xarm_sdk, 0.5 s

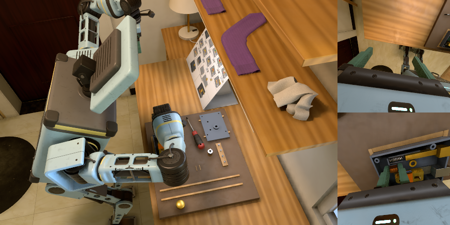R 385 -34 46, 0 0 -100, 6 -100 0, 24. L 317 364 324, 0 0 -100, 0 -100 0, 110. Base. Camera 383 -764 1152, 2 63 -78, 99 -13 -7
right.set_servo_cartesian([385.2, -34.4, 46.2, 179.9, -0.2, 3.3])
right.set_gripper_position(186)
left.set_servo_cartesian([316.6, 364.4, 324.2, 180.0, 0.0, 0.0])
left.set_gripper_position(850)
base.move(0.0, 0.0, 0.0)

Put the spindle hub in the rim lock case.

right.set_servo_cartesian([403.8, -43.8, 88.2, 179.9, -0.2, -5.8])
left.set_servo_cartesian([316.5, 364.4, 324.3, 180.0, 0.0, 0.0])
